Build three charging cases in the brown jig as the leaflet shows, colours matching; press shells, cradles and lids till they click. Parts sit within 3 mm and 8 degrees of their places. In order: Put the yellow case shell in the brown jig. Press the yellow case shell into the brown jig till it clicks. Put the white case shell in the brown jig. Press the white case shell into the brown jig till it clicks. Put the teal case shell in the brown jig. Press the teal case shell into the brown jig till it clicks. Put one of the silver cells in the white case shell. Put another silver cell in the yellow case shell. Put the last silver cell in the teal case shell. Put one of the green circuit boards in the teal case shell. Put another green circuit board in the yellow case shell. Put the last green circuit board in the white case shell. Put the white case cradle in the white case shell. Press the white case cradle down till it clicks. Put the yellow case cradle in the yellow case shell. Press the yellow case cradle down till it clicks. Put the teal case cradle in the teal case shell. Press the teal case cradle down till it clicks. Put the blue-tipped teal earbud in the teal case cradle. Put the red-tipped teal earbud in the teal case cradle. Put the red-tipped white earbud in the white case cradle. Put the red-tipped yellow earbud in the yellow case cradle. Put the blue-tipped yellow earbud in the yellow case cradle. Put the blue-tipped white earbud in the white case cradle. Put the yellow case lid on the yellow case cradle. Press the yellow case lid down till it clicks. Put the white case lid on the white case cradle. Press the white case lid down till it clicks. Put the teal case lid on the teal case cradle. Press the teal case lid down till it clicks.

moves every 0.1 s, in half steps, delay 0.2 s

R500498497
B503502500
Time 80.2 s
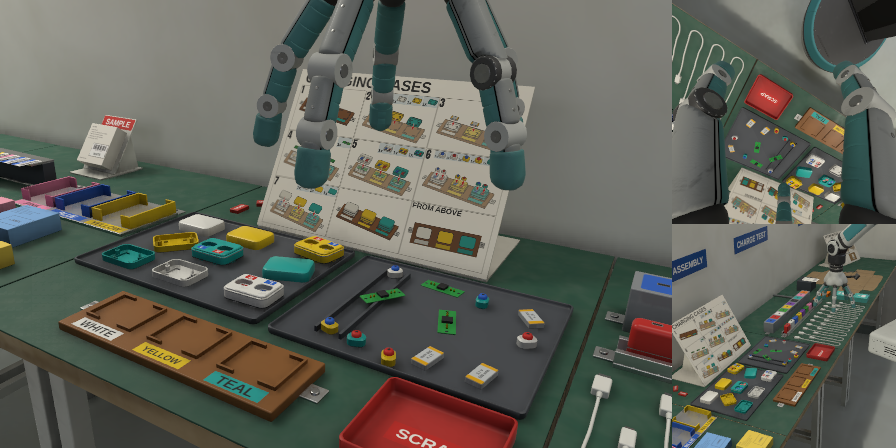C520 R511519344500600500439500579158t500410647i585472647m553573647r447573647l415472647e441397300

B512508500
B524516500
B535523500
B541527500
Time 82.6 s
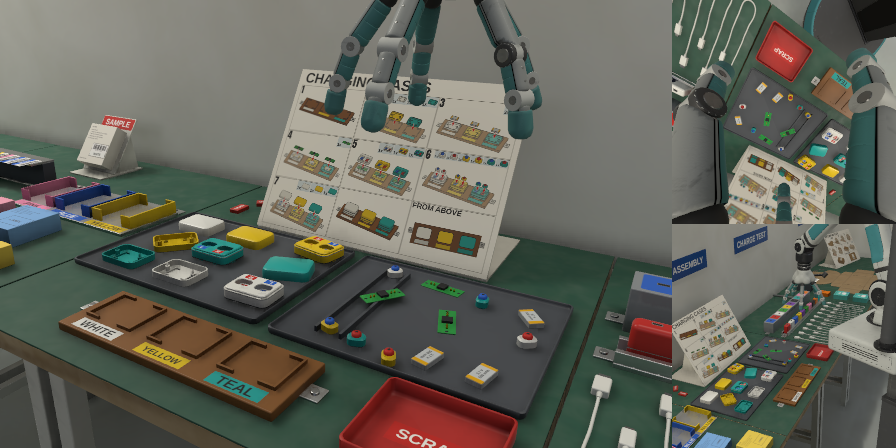C520 R523519378500600500439500579158t500410647i603467637m553573647r447573647l397467637e453397333

hold
Ri504499497l496499497
R498500499t500502500i505498495m499499500r501499500l495498495
R492504506t500505500m497496500r503496500
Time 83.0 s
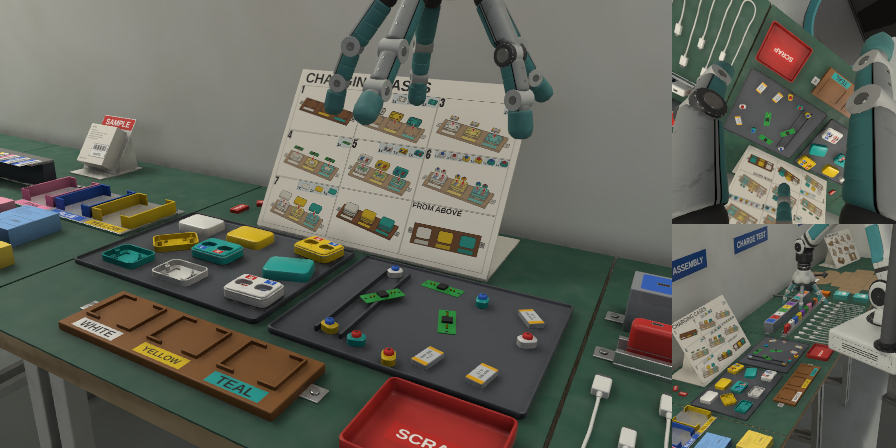C520 R523519378500600500439500579158t500410647i608465633m553573647r447573647l392465633e453397333

R481510516500502500500t500508500m495493500r505493500
R464522532500504500500t500510500m494492500r506492500
R450532549500506500500t500510500m494492500r506492500
R439540561500506500500t500508500m494492500r506492500
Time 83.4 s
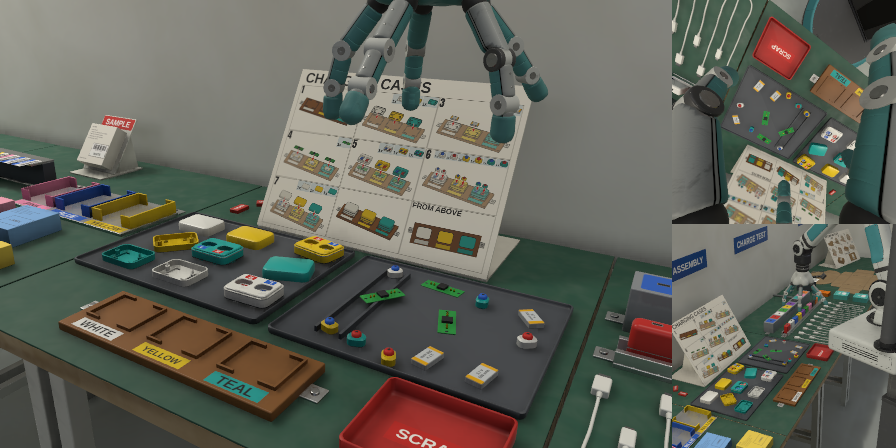C520 R519522382500600500440500580146t500419647i612463629m547565647r453565647l388463629e453398335

R435542566500508500500t500506500m494491500r506491500
R435544566503508500500t500505500m494491500r506491500
R434544564503506500500t500506500m494491500r506491500
R434544564502506501500t500507500m494491500r506491500
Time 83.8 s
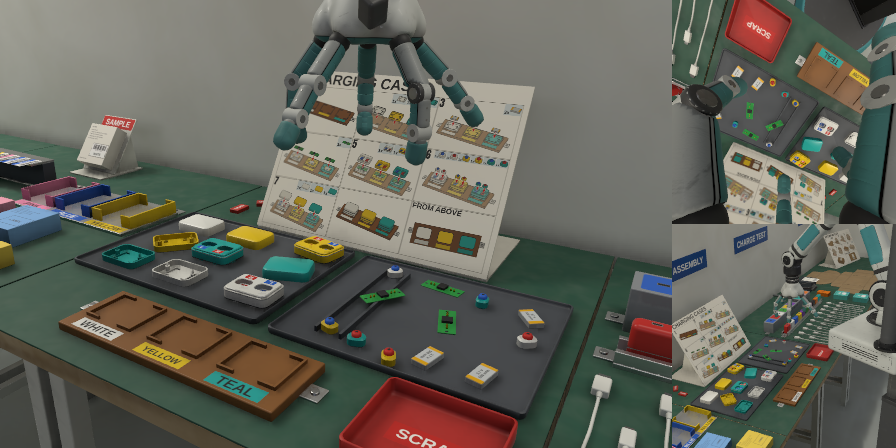C520 R506531397500600500445500584122t500429647i613463629m540555647r460555647l387463629e452400343

R435542566502508501500t500508500m493491500r507491500
R435544566502508501500t500508500m493491500r507491500
R434544564500508500500t500508500m493491500r507491500
R434544567501506498500t500508500m493491500r507491500
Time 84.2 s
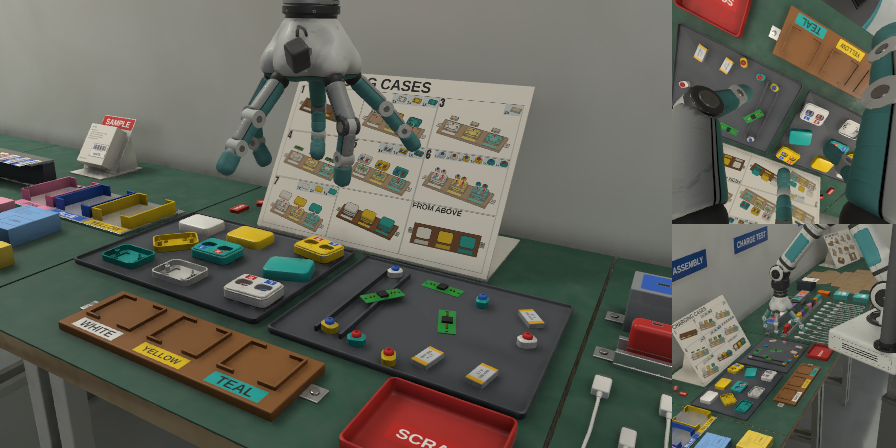C520 R491541411500600500450500586099t500438647i613463629m532544647r468544647l387463629e452404354

R434542567503506500500t500508500m497496500r503496500
R435542566502508501500t500509500m497496500r503496500
R436544564502508501500t500510500
R435544566502506501500t500506500
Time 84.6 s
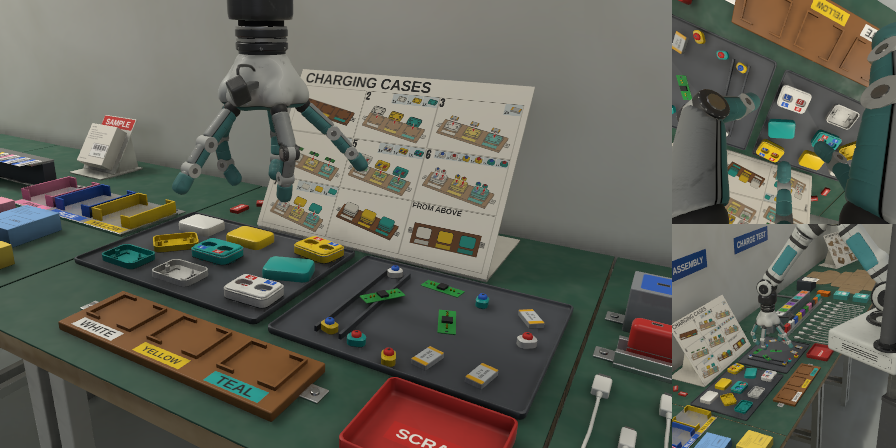C520 R477551427500600499455501589080t500448647i613463629m527537647r473537647l387463629e449411367

R435542566503506500500t500506500
R435542566503508500500t500505499i499500501m497496499r503496499l501500501
R435544566502508501500t500502500i501500500m500499500r500499500l499500500
R435544566502508501500
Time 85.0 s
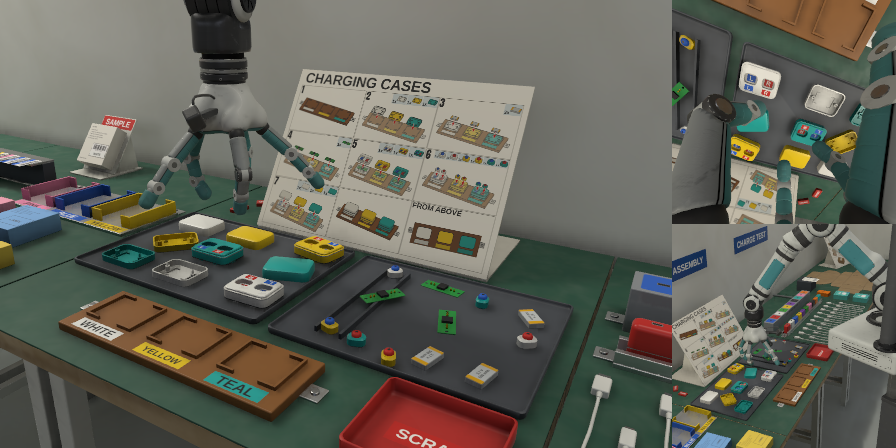C520 R463561442501600500460500591070t500457647i613463629m525535647r475535647l387463629e444420379

R435542566502506501500m501501500
R435542566503506500500
R434542564501508498500
R438538560500508500500
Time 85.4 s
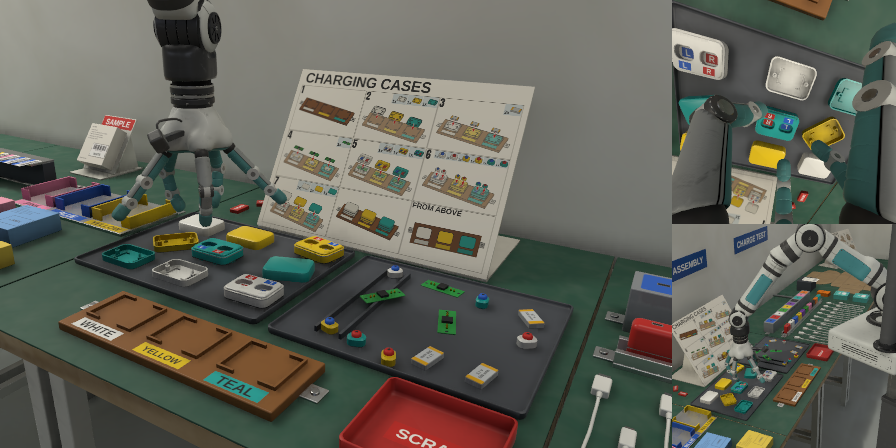C520 R449571457500600500465500594069t500457647i612464630m525534647r475534647l388464630e438432390

R447532555502506501500
R462524538
R475516523503502500500
R489508509
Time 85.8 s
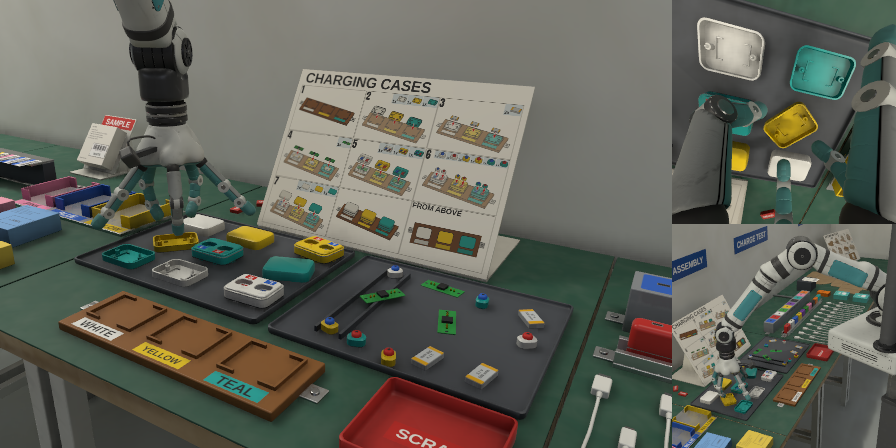C520 R437579469500600499469501595070t500457647i612464630m525534647r475534647l388464630e432443397

R497500500
hold
hold
hold
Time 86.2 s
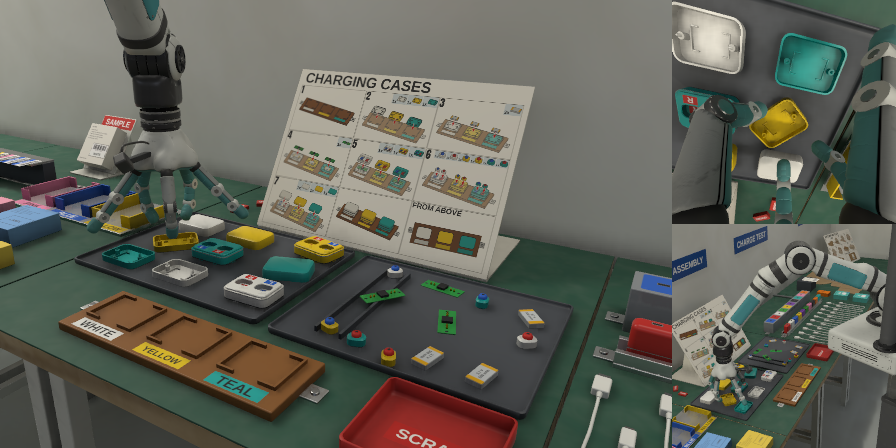C520 R436580470501600500469500595070t500457647i612464630m525534647r475534647l388464630e431445398

hold
hold
R501496496
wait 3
R498508496499500502500
R500518494
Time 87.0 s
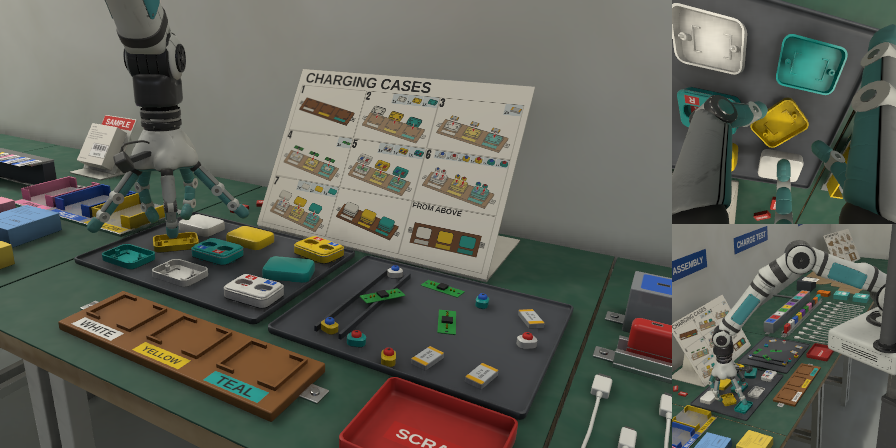C520 R436580470501600500469500595070t500457647i612464630m525534647r475534647l388464630e431445397

R501524496
R501522498
R500518497
R500510497
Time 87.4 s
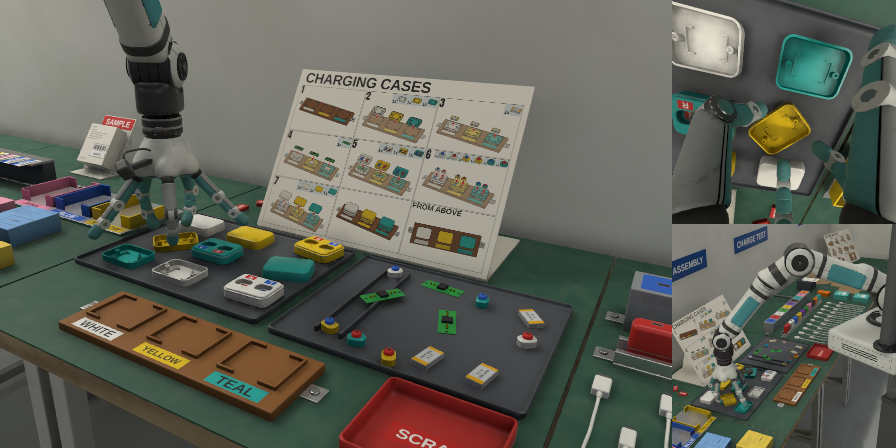C520 R436584470500600499469500595070t500457647i612464630m525534647r475534647l388464630e431448399

hold
hold
R500498497t500503500m499499500r502498500
Rt500506500m497496500r504495500
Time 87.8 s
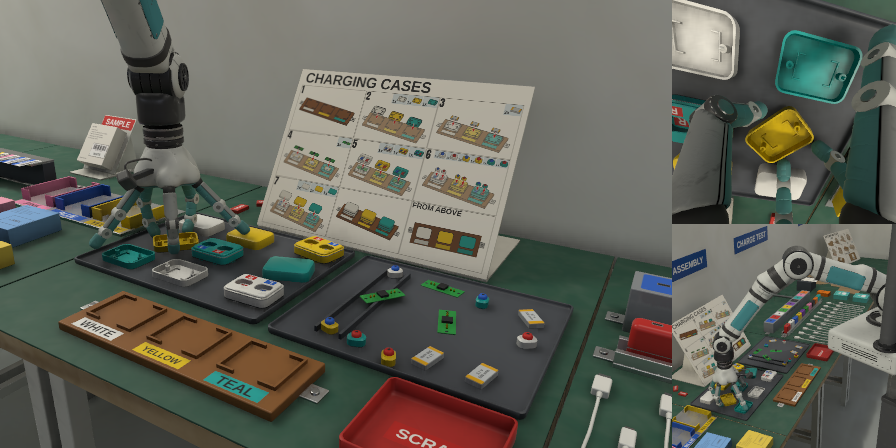C520 R436586470500600500469500595069t500457647i612464630m525534647r475534647l388464630e431449399

Rt500506500
Rt500506500m497496500r504495500
Rt500506500m497496500r504495500
Rt500503500m497496500r502498500
Rt500503499m499499500r502498499
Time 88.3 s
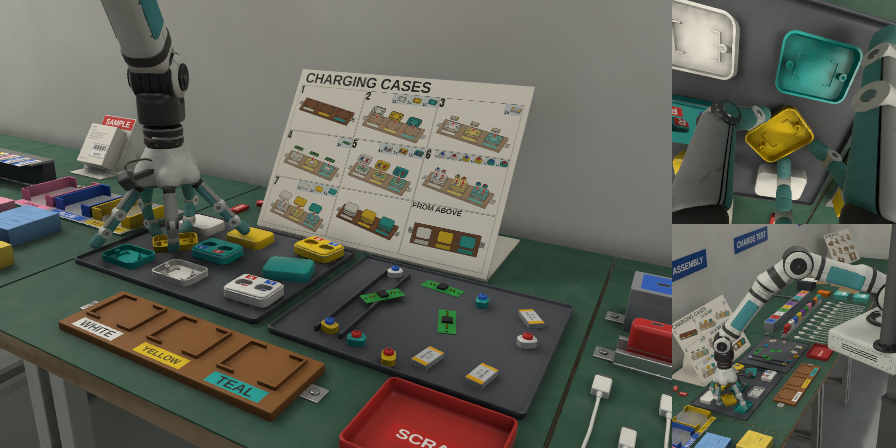C520 R436586469500600500469500595057t500464647i612464630m522530647r479529647l388464630e431449399

Rt500505498i499500501m498498499r503496498l501500501
Ri497501502r502496498l503501502
Ri497501503m498497498l503501503
Ri497501503l503501503
Ri495502504m499497499l505502504
Ri498501502l502501502
